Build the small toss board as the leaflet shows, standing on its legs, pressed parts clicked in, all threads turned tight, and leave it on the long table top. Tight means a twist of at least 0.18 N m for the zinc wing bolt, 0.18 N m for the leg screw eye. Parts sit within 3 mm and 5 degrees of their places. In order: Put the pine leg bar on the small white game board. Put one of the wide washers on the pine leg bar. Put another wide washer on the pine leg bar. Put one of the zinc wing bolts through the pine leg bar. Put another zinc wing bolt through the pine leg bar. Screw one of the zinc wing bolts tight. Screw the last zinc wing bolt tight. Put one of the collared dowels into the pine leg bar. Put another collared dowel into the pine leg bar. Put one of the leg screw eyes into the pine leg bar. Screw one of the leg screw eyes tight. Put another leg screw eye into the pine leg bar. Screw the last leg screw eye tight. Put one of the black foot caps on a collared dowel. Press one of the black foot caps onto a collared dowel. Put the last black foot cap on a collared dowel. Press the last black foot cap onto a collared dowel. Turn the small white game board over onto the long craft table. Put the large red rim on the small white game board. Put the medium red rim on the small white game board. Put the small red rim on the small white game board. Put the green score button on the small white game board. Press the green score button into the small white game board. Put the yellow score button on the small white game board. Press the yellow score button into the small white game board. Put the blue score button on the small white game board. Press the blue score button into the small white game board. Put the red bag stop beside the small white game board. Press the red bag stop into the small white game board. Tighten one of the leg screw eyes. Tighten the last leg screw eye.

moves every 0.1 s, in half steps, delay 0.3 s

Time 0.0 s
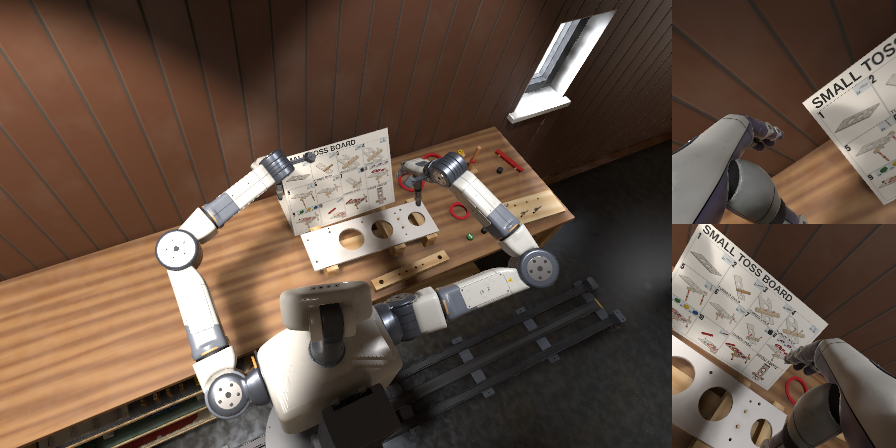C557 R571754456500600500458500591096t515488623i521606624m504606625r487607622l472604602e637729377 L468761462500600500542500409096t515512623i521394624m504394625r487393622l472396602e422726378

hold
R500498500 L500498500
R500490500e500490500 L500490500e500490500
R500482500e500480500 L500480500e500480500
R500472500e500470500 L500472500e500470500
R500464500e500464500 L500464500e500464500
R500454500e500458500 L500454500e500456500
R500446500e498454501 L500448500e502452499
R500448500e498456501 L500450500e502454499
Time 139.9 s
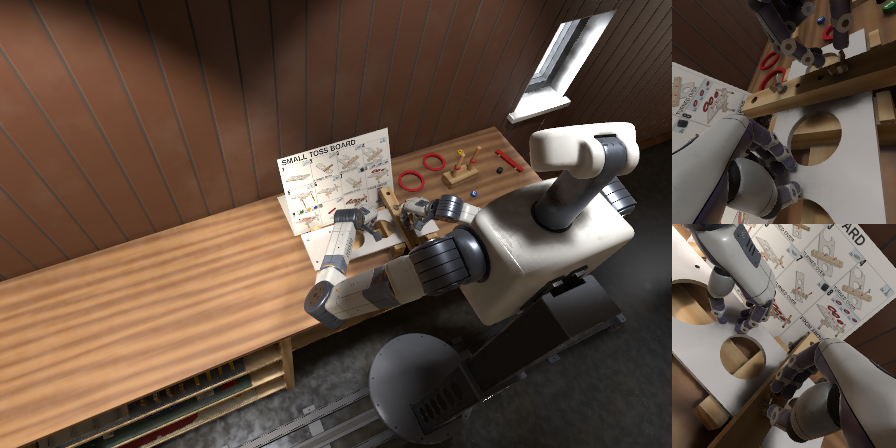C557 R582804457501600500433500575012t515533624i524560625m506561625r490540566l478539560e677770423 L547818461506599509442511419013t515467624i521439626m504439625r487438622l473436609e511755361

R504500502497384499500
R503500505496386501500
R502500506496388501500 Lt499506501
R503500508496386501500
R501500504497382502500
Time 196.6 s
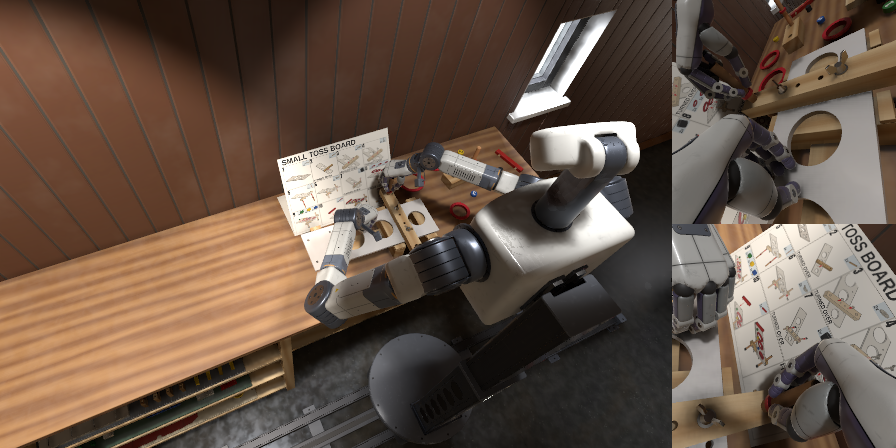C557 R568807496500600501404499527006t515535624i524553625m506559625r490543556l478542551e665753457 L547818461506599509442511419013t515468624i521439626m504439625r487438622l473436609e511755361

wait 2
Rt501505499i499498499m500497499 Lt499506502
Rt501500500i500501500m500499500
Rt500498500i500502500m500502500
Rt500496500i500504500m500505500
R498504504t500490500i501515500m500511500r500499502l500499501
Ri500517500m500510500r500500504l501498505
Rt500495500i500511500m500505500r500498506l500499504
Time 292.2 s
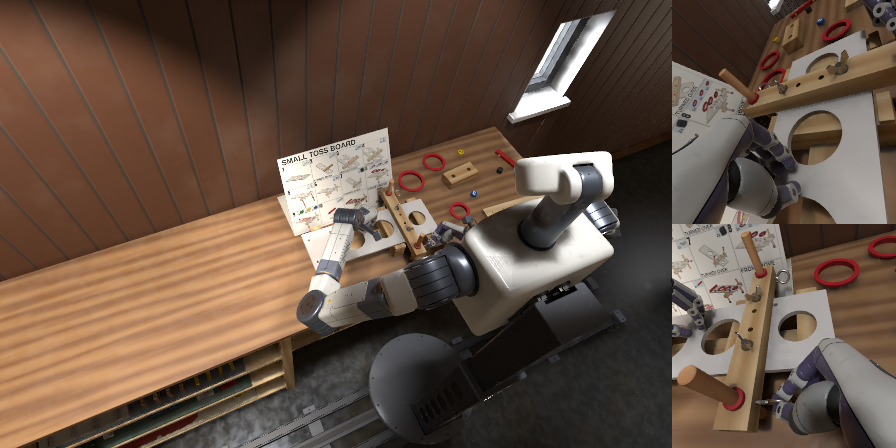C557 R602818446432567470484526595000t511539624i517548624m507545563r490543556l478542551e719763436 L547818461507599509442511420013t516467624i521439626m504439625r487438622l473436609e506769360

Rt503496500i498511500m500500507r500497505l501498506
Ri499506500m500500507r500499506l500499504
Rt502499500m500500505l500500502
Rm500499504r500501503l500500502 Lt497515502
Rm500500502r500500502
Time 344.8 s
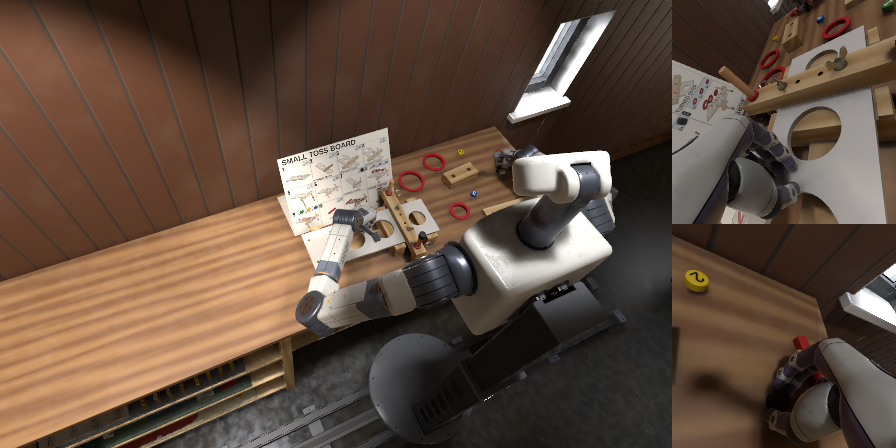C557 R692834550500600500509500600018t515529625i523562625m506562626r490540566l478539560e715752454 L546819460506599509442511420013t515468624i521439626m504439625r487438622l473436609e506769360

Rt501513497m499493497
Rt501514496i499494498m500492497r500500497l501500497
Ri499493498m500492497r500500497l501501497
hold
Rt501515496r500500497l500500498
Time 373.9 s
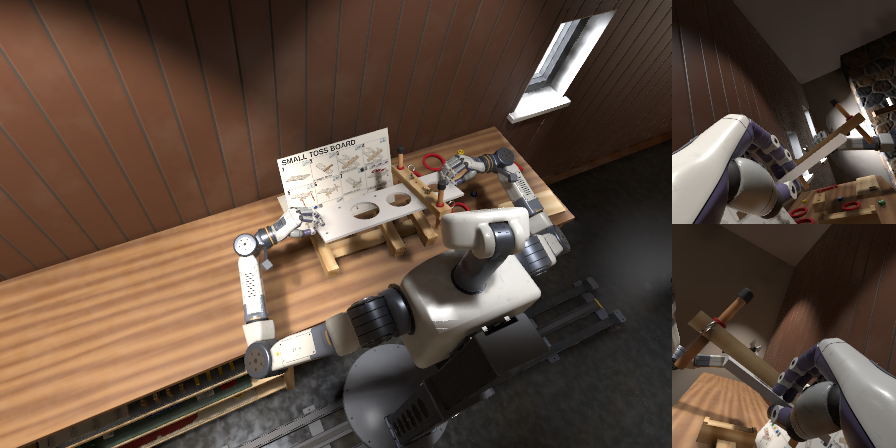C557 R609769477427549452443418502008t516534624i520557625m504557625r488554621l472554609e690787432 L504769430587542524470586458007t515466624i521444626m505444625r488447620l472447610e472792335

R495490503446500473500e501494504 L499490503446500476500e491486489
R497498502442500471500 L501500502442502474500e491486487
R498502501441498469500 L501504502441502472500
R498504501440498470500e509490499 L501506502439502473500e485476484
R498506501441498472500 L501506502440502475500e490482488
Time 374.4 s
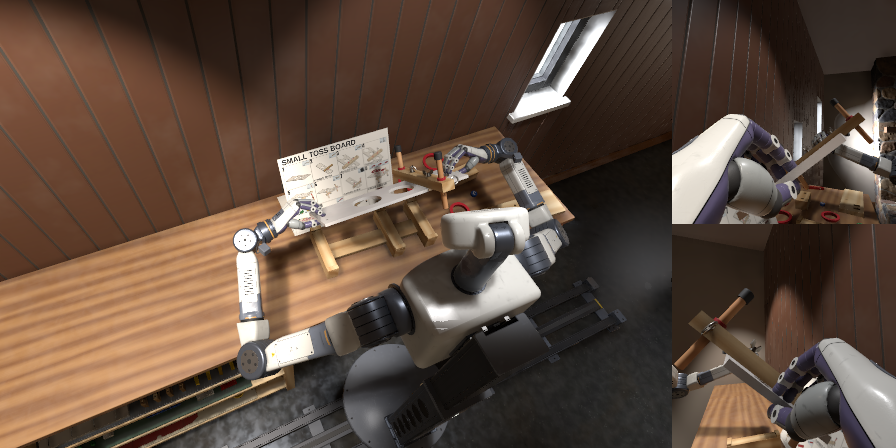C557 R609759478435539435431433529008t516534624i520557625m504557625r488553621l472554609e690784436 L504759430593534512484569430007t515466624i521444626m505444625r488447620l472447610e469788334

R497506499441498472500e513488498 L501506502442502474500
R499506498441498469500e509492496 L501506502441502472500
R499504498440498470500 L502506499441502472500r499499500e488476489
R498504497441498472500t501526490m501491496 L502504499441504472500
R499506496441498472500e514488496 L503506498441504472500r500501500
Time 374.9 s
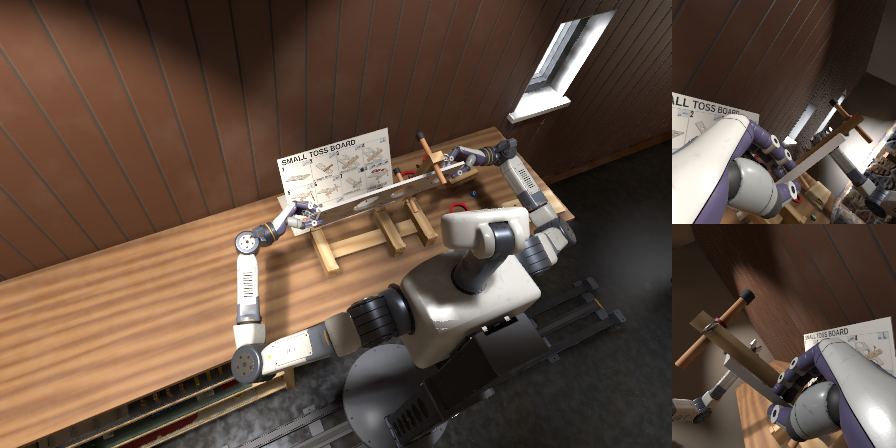C557 R608759478442514420420474554008t516534624i520557625m504557625r488553621l472554609e693781435 L504759430599512499496526404007t515466624i521444626m505444625r488447620l472447610e466783329

R499506496441498472500 L503504498441504472500
R499504496441498472500e514484496 L504504495441502472500e487472492
R501504494441498472500e511490495 L504504495441502472500
R500504493439498473500 L504504495442502471500e491478494
R500502493439498473500e511488495 L504502495442504471500
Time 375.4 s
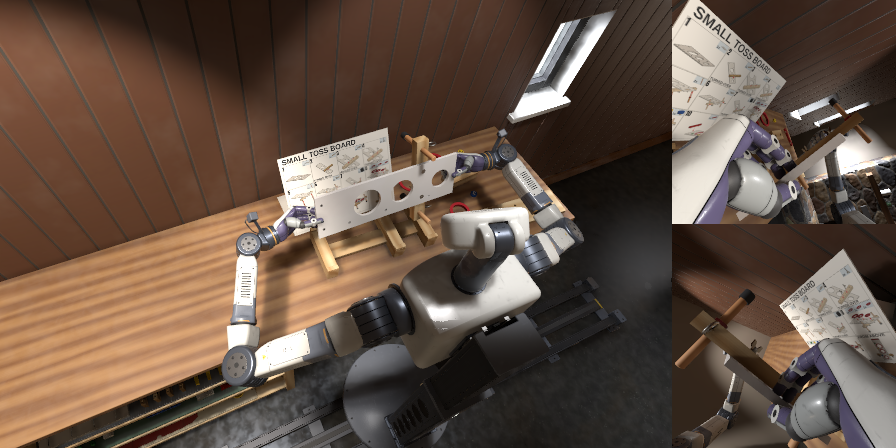C557 R608760478442485420420525554008t516534624i520557625m505557625r488553621l472554609e697778433 L504760430599486499495474404007t515466624i521444626m505444625r488447621l472447610e462774325

R503502493439496473500e509490496 L504502495442504471500
R502502492439496473500e506496494 L504502495442504471500
R502500492439498473500e508494494 L504502495442502471500
R502500492440498475500e506496494 L506500494442502471500
R502500492440498475500e504498495 L506500494442502471500
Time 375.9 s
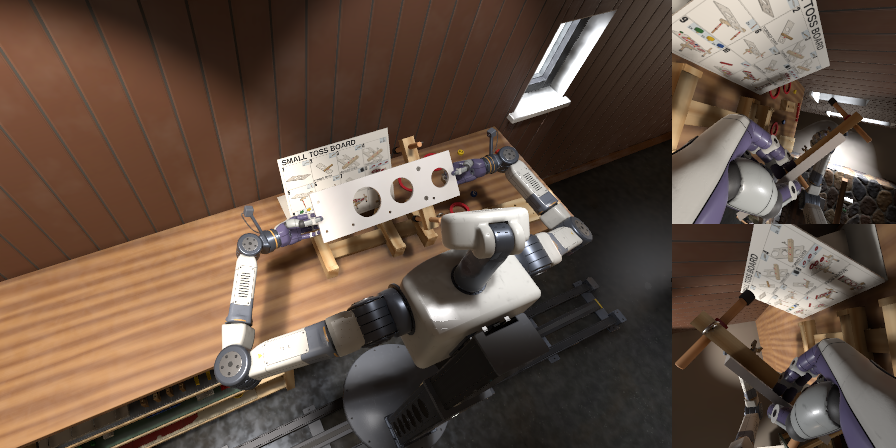C557 R609760478435461435431566529008t516535624i520557625m505558625r488553621l472554609e701774431 L504760430593465512483431430007t516466624i521443626m505443625r488447621l472447610e459766323

R500498493447498478500e499506496 L504498495451502473500
R500498493461500485500 L505500497465502480500
R499498496476500492500e501504497 L503498498480502487500
hold
hold
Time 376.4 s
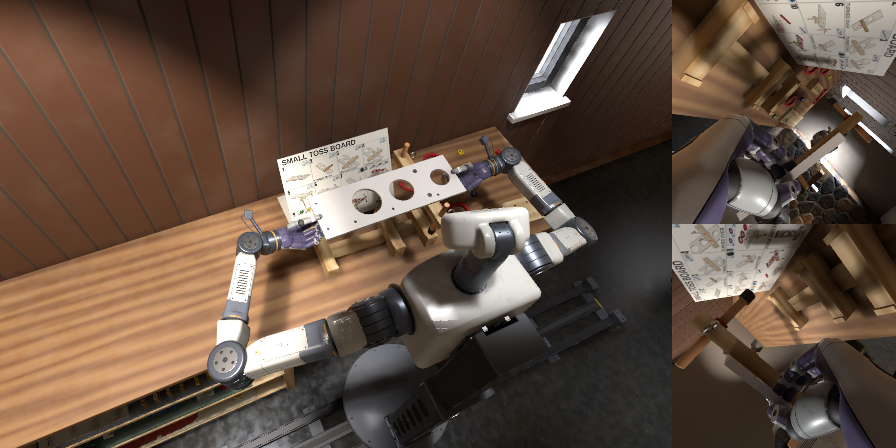C557 R609761477424450459450586488008t516535624i520557625m505558625r488553621l472554609e703773430 L504761429583455533464411472007t516466624i521443626m505443625r488447621l472447610e456759322

hold
Rt500525490
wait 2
B500501500
B500503500
Lt500475490m500503499r500502499 B500505500
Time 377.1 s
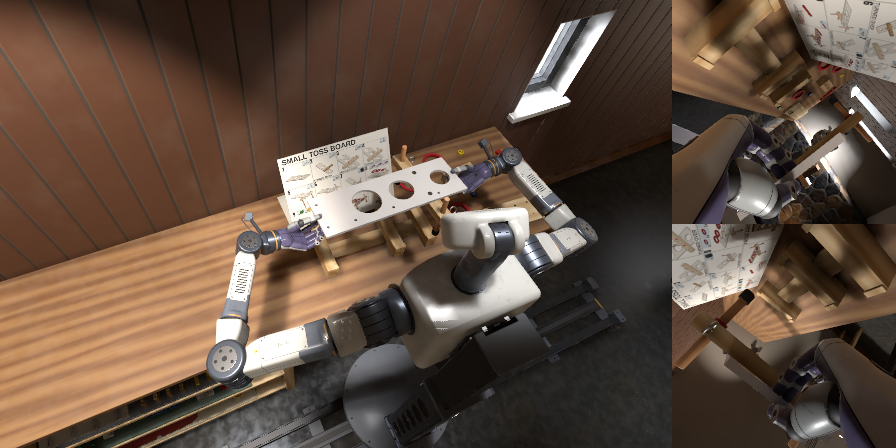C557 R609761477421450464454586479008t515535624i520557625m505558625r488553621l472554609e703773429 L504761429581455537459411481007t515466624i521443626m505443625r488447621l472447610e456758322

B500506500
B500508500
B500509500
B500509500
B500509500
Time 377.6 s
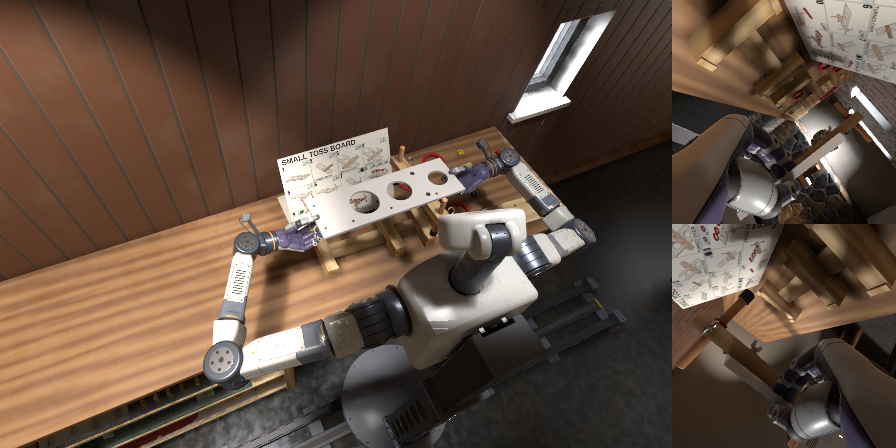C557 R607761476422450464454586479008t515535624i520557625m505558625r488553621l472554609e701773429 L502761428581455537459411481007t515466624i521443626m505443625r488447620l472447610e454758321

R499496498 B500510500
B500510500
B500510500
B500509500
B500508500
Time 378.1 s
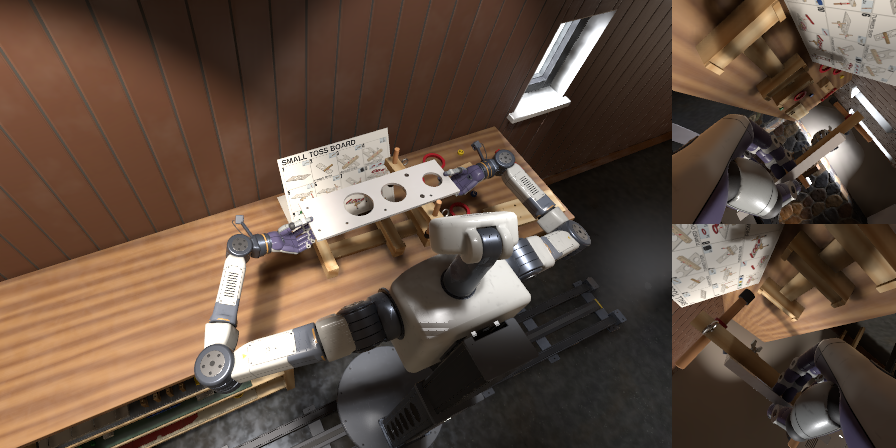C557 R602761474422449464454586479008t515535624i520557625m505558625r488553621l472554609e697773426 L498761426581455537459411481007t515466624i521443626m505443625r488447620l472447610e450758319

B500507500
B500506500
B500504500
B500503500
hold
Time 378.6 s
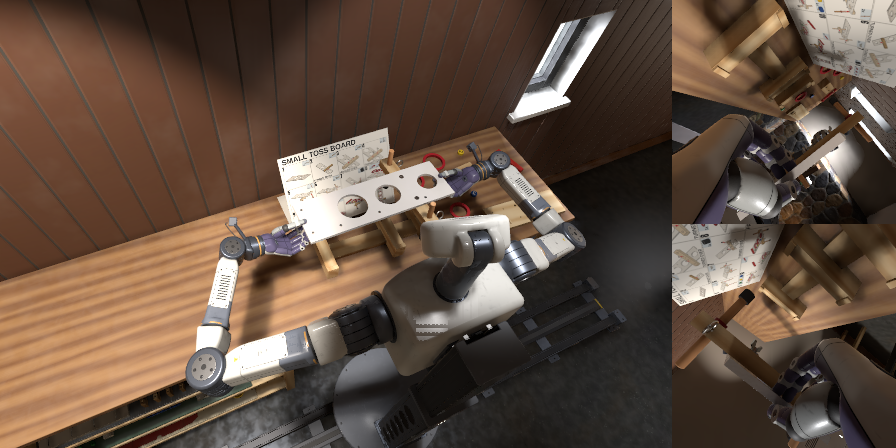C557 R598761472422450464454586479008t515535624i520557625m505558625r488553621l472554609e692773424 L493761424581455537459411481007t515466624i521443626m505443625r488447620l472447610e445758317

hold
Ri501488496m500490495
hold
B500501500
Rt499525490i499490496 B500502500
B500503500
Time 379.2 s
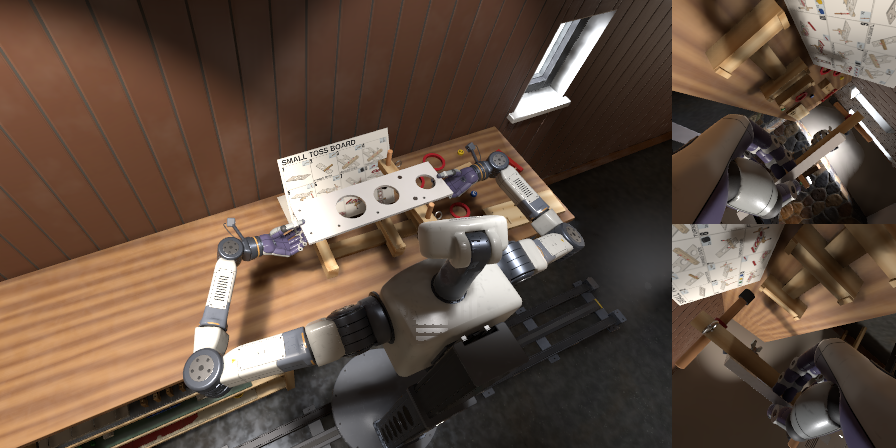C557 R597761472422450464454586479008t515535624i521557625m505558625r488553621l472554609e691773424 L492761424581455537459411481007t515466624i521443626m505443625r488447620l472447610e444758317

hold
B500503500
B500503500
B500503500
B500503500
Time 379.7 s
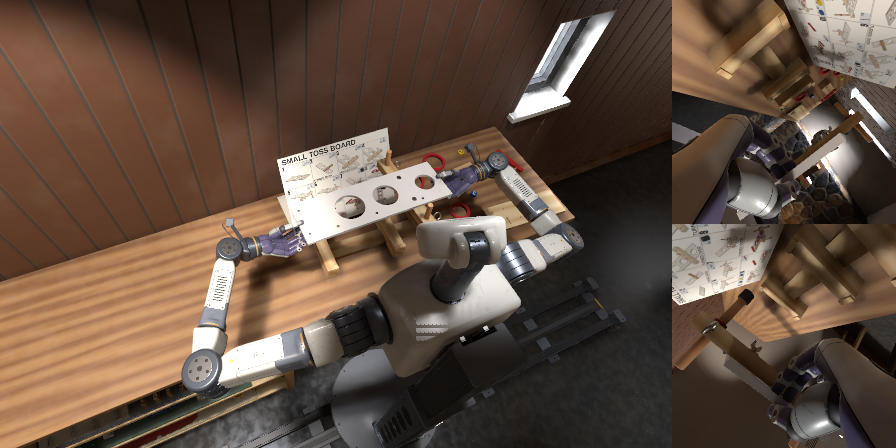C557 R596761471421450464454586479008t515535624i522558625m504558625r487554621l472554609e690773423 L491761423581455537459411481007t515466624i521443626m505443625r488447620l472447610e443758316

Lt499475490m500502500 B500504500
B500504500
B500504500
B500505500
B500505500
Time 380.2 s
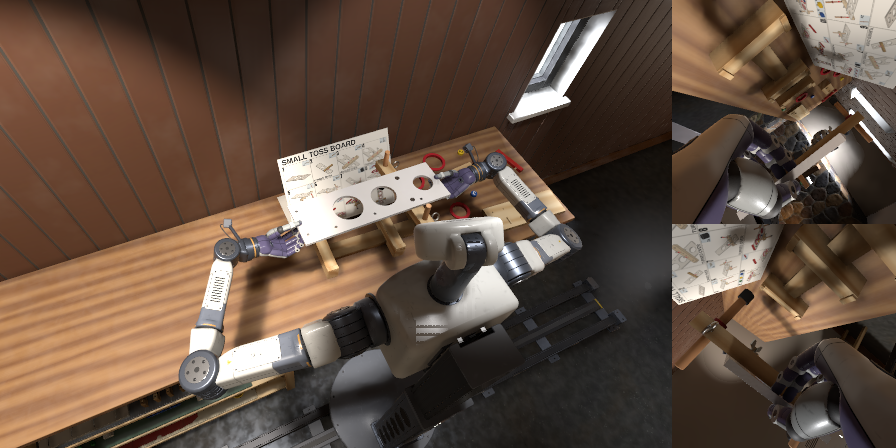C557 R595761471422450464454586479008t515535624i522558625m504558625r487554621l472554609e689773423 L490761423581455537459411481007t515466624i521443626m505443625r488447620l472447610e441758316

B500505500
B500505500
Rt501525490i499489496m500490495r501497499 B500505500
B500505500
B500505500
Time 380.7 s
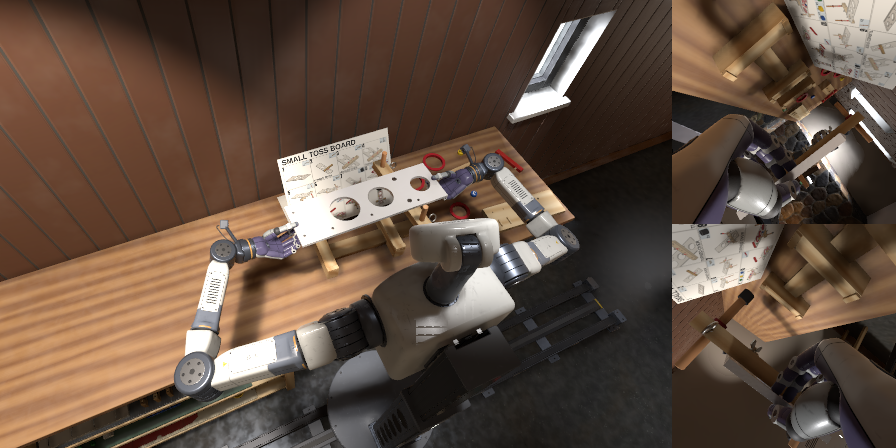C557 R592761470422450464454586479008t515535624i522558625m504558625r487554621l472554609e686773422 L487761421581455537459411481007t515465624i521443626m505443625r488447620l472447610e439758315

B500505500
B500506500
B500506500
B500505500
B500505500
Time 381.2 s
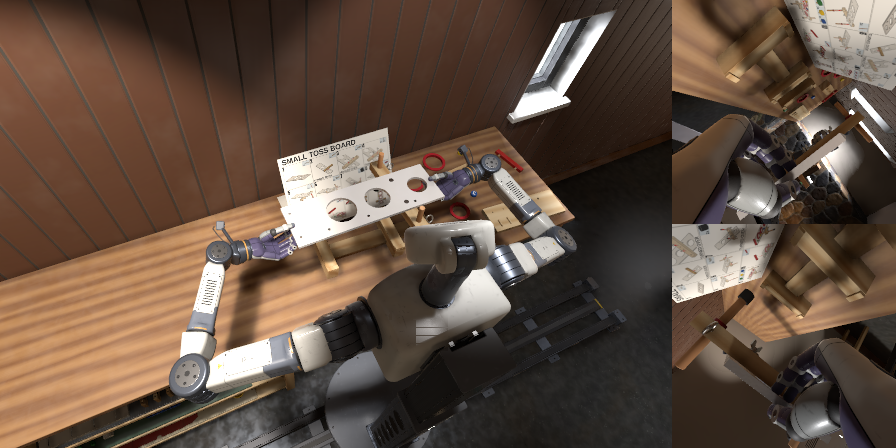C557 R590761469422450464454586479008t515535624i522558625m504558625r488553621l472554609e684773421 L485761420581455537459411481007t515465624i521443626m505443625r488447620l472447610e437758314

B500505500
B500505500
B500505500
B500505500
B499505500
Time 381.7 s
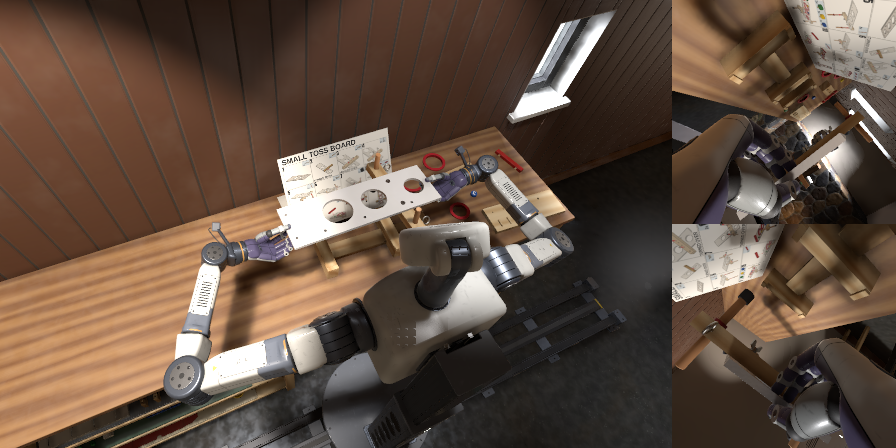C557 R587761467422449464454586479008t515535624i522558625m504558625r488553621l472554609e681773419 L482761419581455537459411481007t515465624i521443626m505443625r488447620l472447610e434758312

B499505500
B501504500
B501504500
B499504500
B499504500
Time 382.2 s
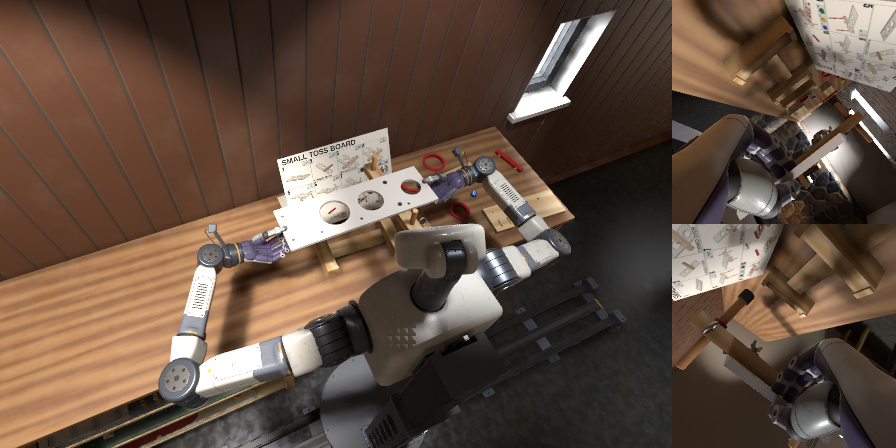C557 R584761466422450464454586479008t515535624i522558625m504558625r488553621l472554609e679773418 L480761418581455537459411481007t515465624i521443626m505443625r488447620l472447610e431758311

B500503500
B500503500
hold
B500502500
B500502500
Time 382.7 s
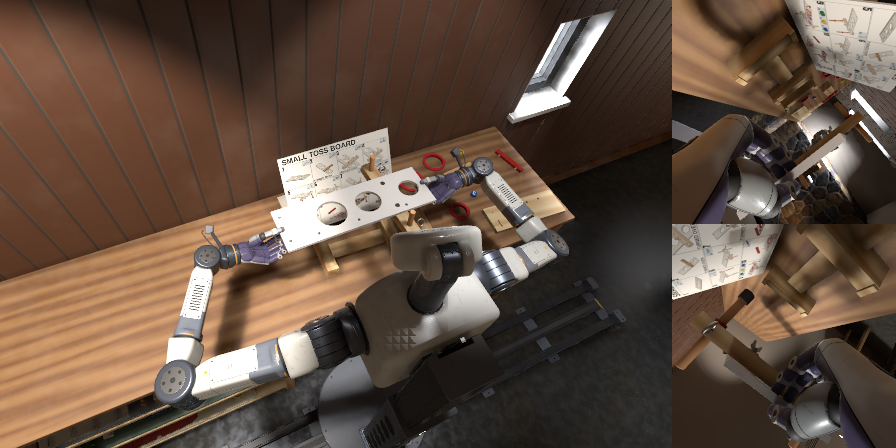C557 R583760465422450464454586479008t515535624i522558625m504558625r488553621l472554609e677773417 L478760416581455537459411481007t515465624i521443626m505443625r488447620l472447610e429758310

B500502500
hold
B500501500
hold
hold
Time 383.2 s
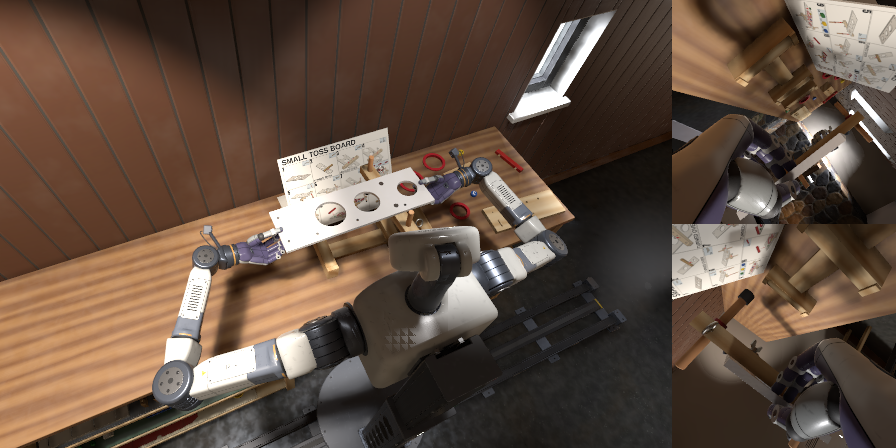C557 R582761465422450464454586479008t515535624i522558625m504558625r488553621l472554609e676773417 L477761416581455537459411481007t515465624i521443626m505443625r488447620l472447610e428758310

Lt500476490m500503498r501503499 B500501500
B500503500
B500504500
B500505500
B500507500
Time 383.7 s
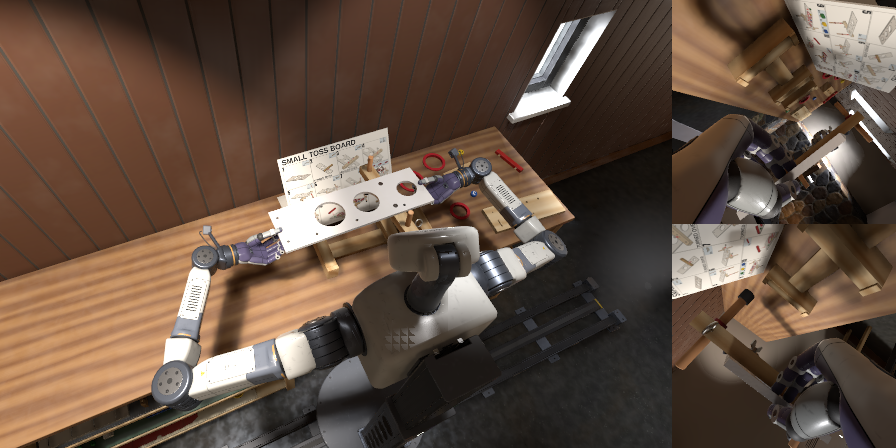C557 R581761464422449464454586479008t515535624i522558625m504558625r488553621l472554609e675773416 L477761416581455537459411481007t515466624i521443626m505443625r488447620l472447610e428758309

B500509500
B500509500
B500509500
Rt502524491m501491496 B500510500
B500510500
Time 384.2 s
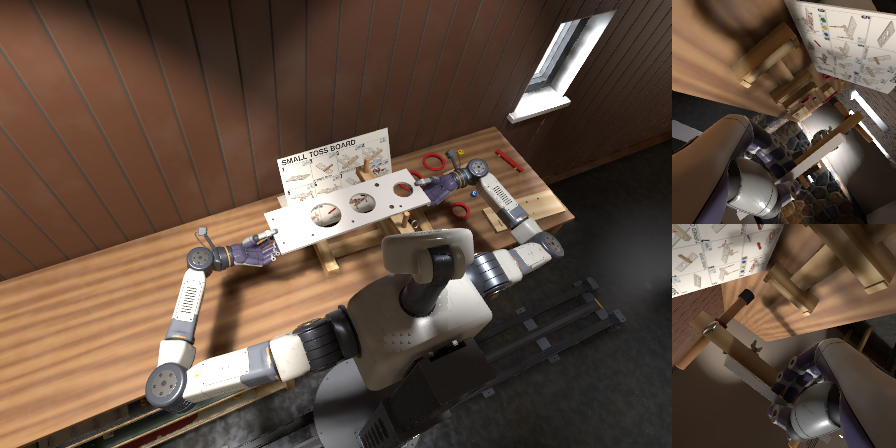C557 R578761463422449464454586479008t515535624i522558625m504558625r488553621l472554609e672773415 L473761415581455537459411481007t515466624i521443626m504443625r488448621l472447610e425758308

B500510500
B500509500
B500509500
B500508500
B500506500
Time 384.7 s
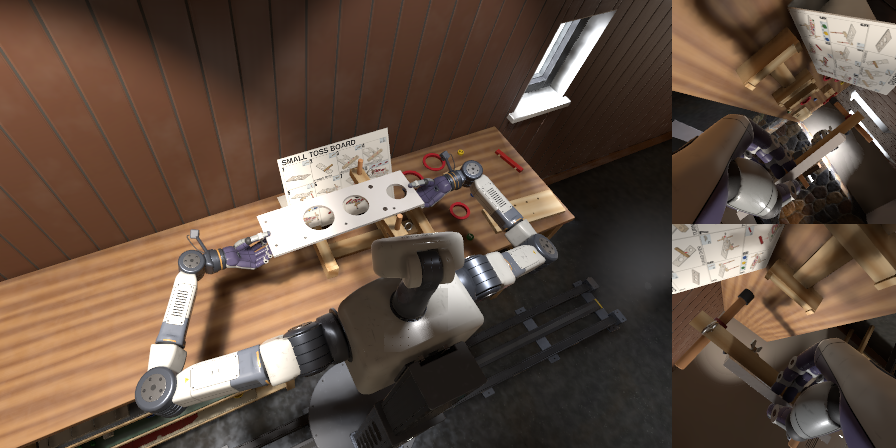C557 R573761461422449464454586479008t516534624i522558625m504558625r488553621l472554609e667773413 L468761412581455537459411481007t515466624i521443626m504443625r488448621l472447610e420758306

B500504500
L503498501502500499500 B500503500
hold
hold
B500501500
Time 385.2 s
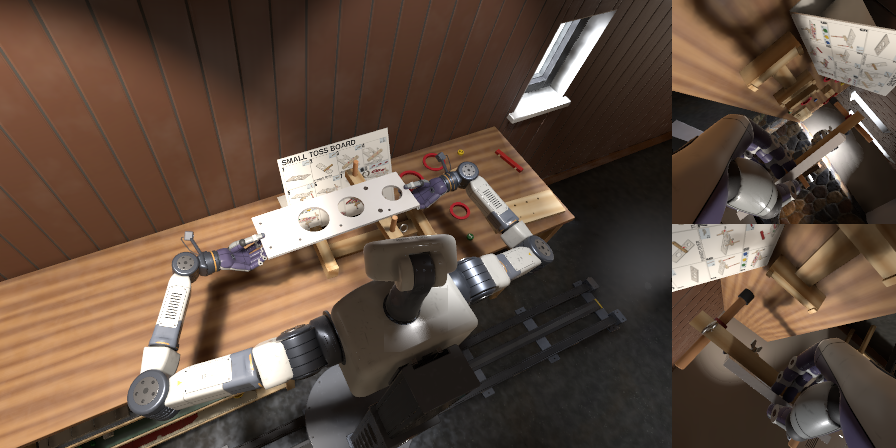C557 R569761459422449464454586479008t516534624i522558625m504558625r488553621l472554609e664773411 L465761411581455537459411481007t515465624i521443626m504443625r488448621l472447610e417758304

hold
Lt500476491m500502500
B500501500
B500502500
B500503500
B500503500
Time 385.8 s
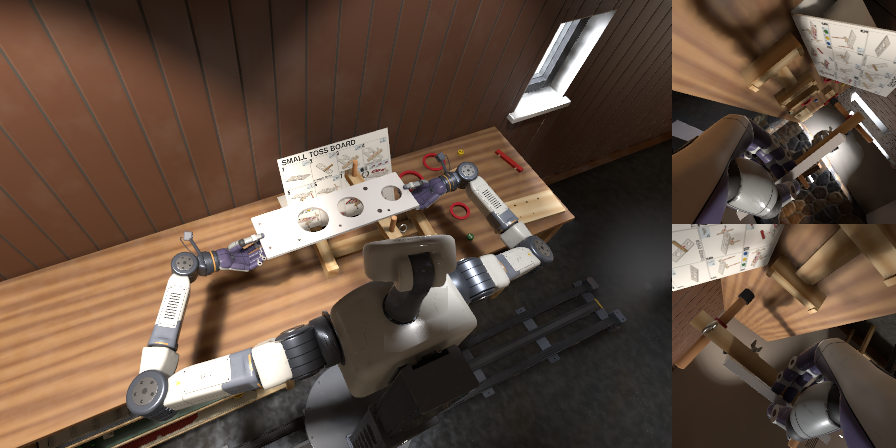C557 R569761459422449464454586479008t516534624i522558625m504558625r488553621l472554609e663773411 L464761411581455538459410481007t515465624i521443626m504443625r488448621l472447610e416758304

B500503500
B500503500
B500503500
B500504500
B500504500
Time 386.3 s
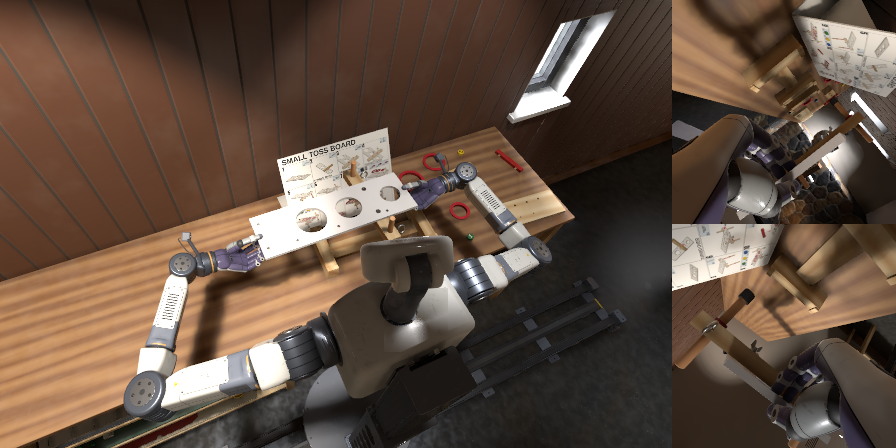C557 R568761458422449464454586479008t516534624i522558625m504558625r488553621l472554609e662773410 L463761410581455538459410481007t515465624i521443626m504443625r488447621l472447610e415758303

B500504500
B500504500
B500505500
B500505500
B500505500
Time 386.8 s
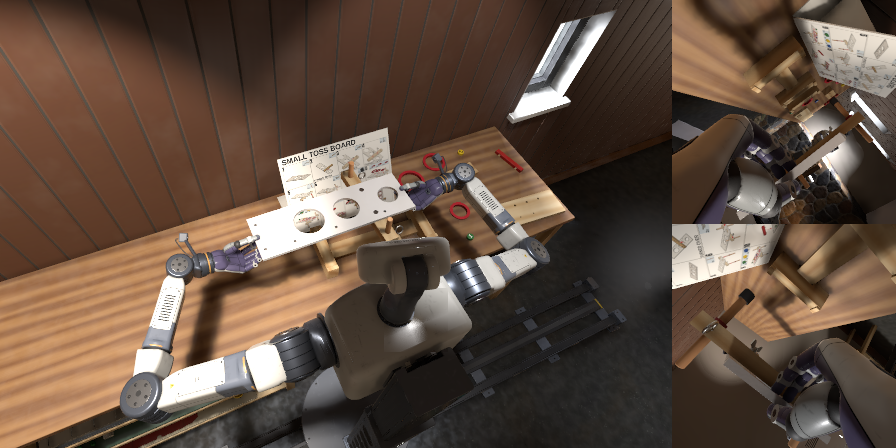C557 R566761458422449464454586479008t516534624i522558625m504558625r488553621l472554609e660773410 L461761409581455538459410481007t515465624i521443626m504443625r488447621l472447610e413758303

B500505500
B500505500
B500505500
B500505500
B500505500
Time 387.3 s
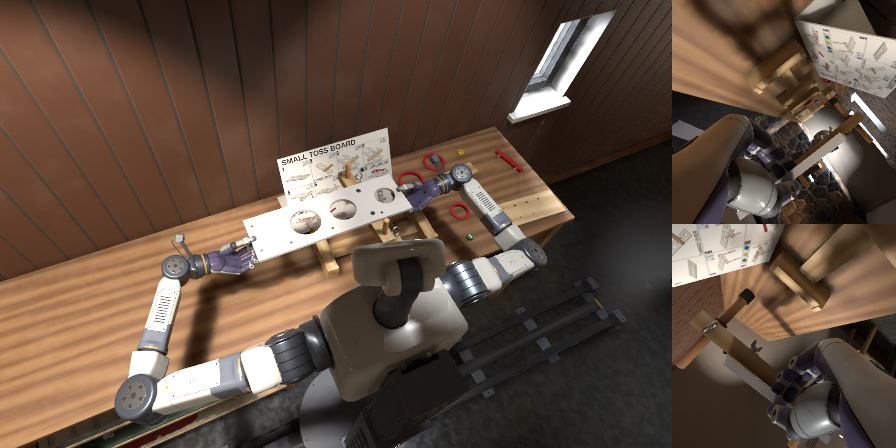C557 R563761456422449464454586479008t516534624i522558625m504558625r488553621l472554609e658773408 L459761408581455538459410481007t515465624i521443626m504443625r488447621l472447610e410758301

B500506500
B500506500
B499505500
B499505500
B501505500
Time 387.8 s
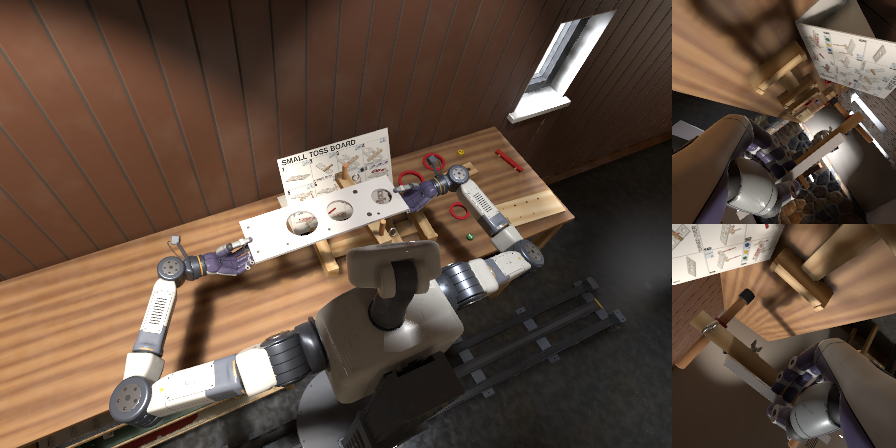C557 R561761455422449464454586479008t516534624i522558625m504558625r488553621l472554609e655773407 L456761407581455538459410481007t515465624i521443626m504443625r488447621l472447610e408758300

B501505500
B499505500
B499505500
B500505500
B500504500
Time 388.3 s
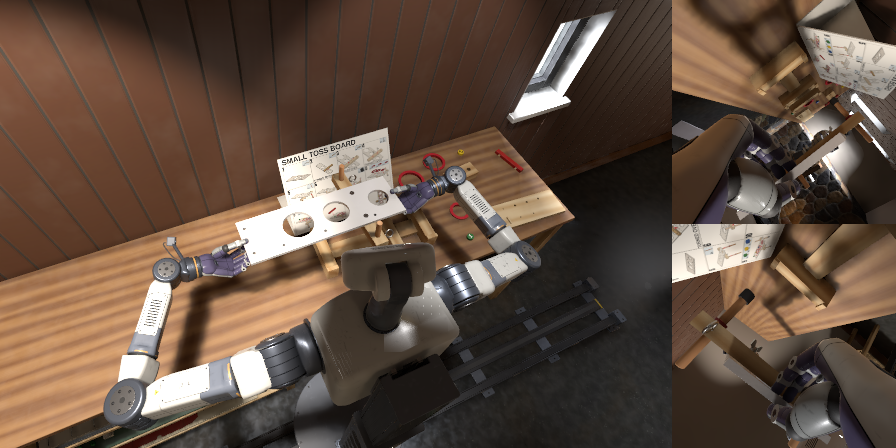C557 R558761454422449464454586479008t516534624i522558625m504558625r488553621l472554609e652773406 L454761406581455538459410482007t515465624i521443626m504443625r488447621l472447610e405758299

B500504500
B500504500
B500504500
B500503500
B500503500
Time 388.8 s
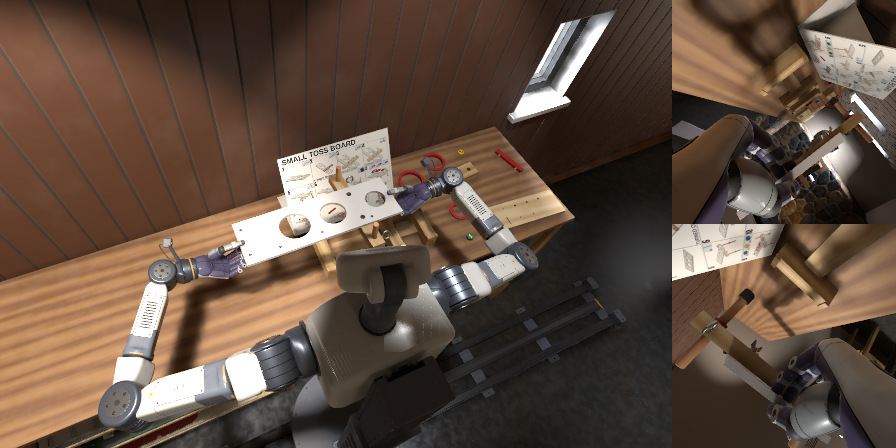C557 R556761453422449464454586479008t516534624i522558625m504558625r488553621l472554609e650773405 L451761405581455538459410481007t515465624i521443626m504443625r488447621l472447610e403758298

B500503500
B500503500
hold
B500502500
hold
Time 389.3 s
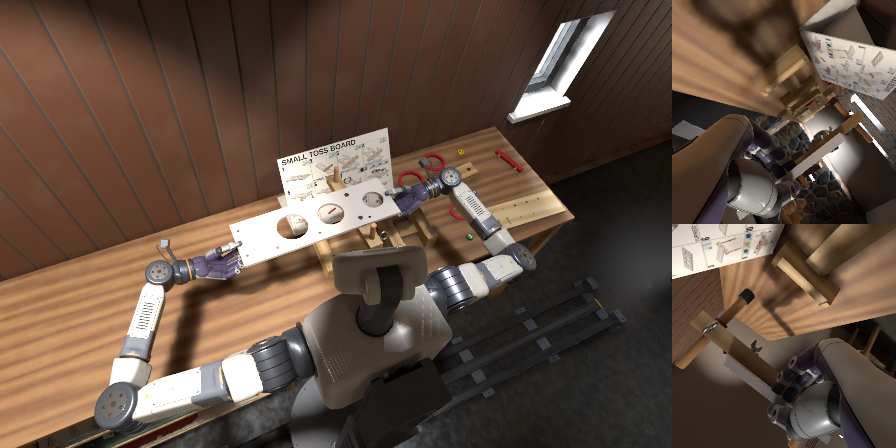C557 R554761452422449464454586479008t516534624i522558625m504558625r488553621l472554609e648773404 L450761404581455538459410482007t515465624i521443626m504443625r488447621l472447610e401758297

hold
B500501501
hold
hold
B500501499
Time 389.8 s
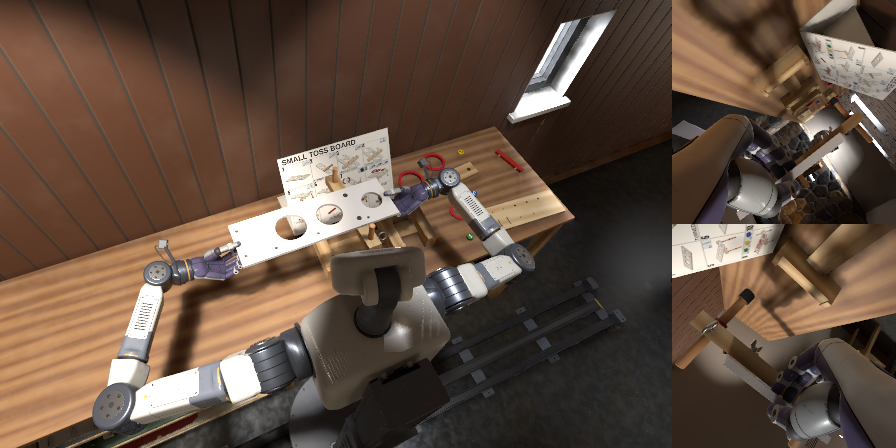C557 R554761452422449464454586479008t516534624i522558625m504558625r488553621l472554609e648773404 L449761404581455538459410481007t515465624i521443626m504443625r488447621l472447610e400758297

B500503499
B500505500
B500507501
B500508500
B500509500
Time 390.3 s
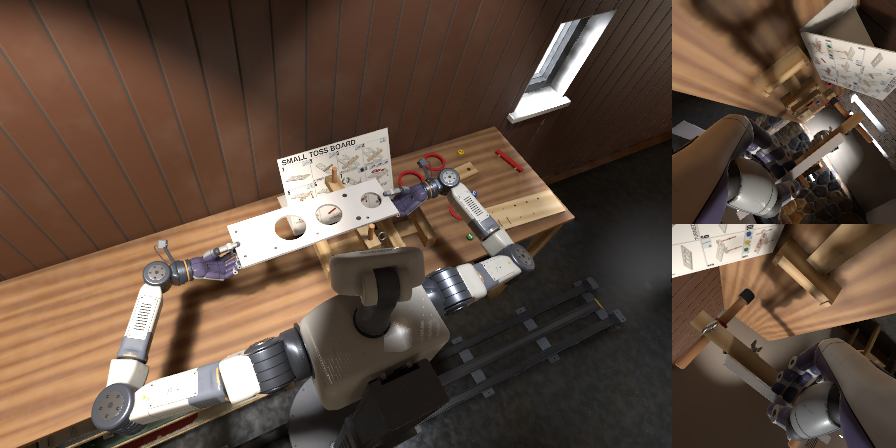C557 R553761451422449464454586479008t516534624i522558625m504558625r488553621l472554609e647773403 L448761403581456538460410482007t515465624i521443626m504443625r488447621l472447610e400758296

B500509500
B500510500
B500510500
B500510500
Rt500524491i499488496r500496498 B500509500
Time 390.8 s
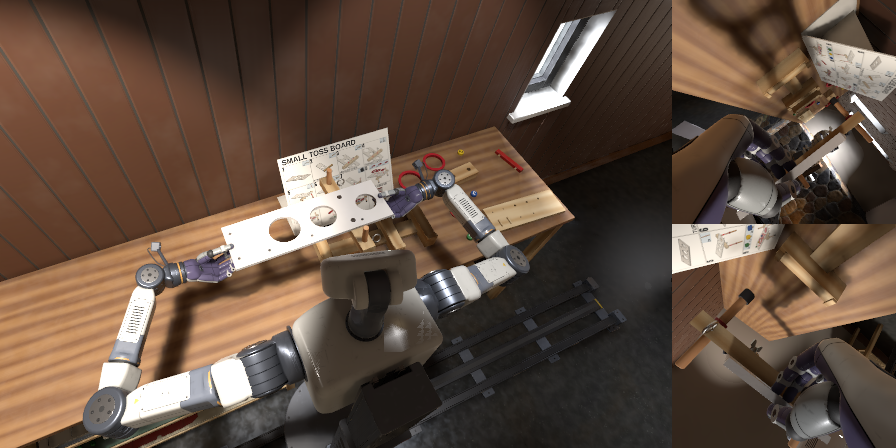C557 R549761450422449464454586479008t516534624i522558625m504558625r488553621l472554609e643773402 L444761401581455538459410481007t515465624i521443626m504443625r488447621l472447610e396758294

B500508500
B500508500
B500507500
B500505500
B500504500
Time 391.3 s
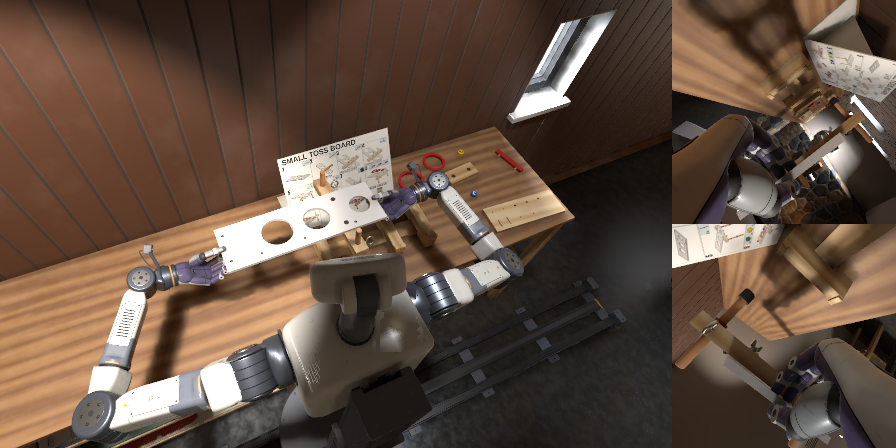C557 R544761447422449464454586479008t516534624i522558625m504558625r488553621l472554609e638773400 L439761399581455538459411481007t515465624i521443626m504443625r488447621l472447610e391758292

hold
hold
hold
B500501500
hold
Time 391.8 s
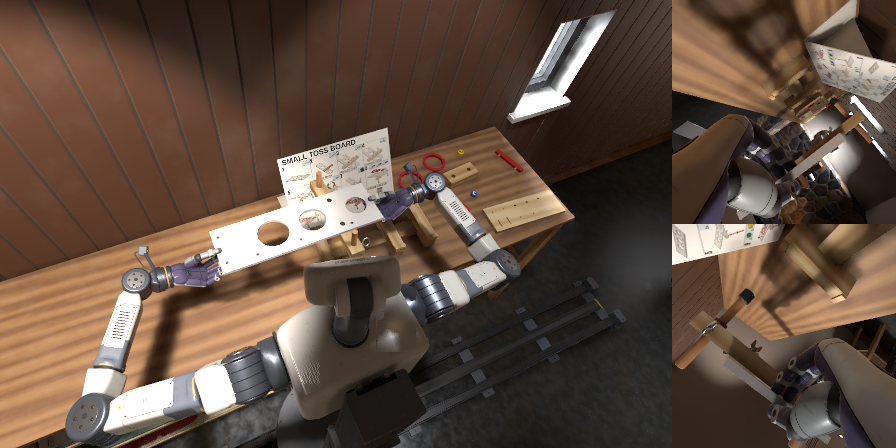C557 R541761446422449464454586479008t516534624i522557625m504558625r488553621l472554609e636773398 L437761398581455538459411481007t515465624i521443626m504443625r488447621l472447610e388758291

B500502500
hold
B500502500
B500502500
B500503500
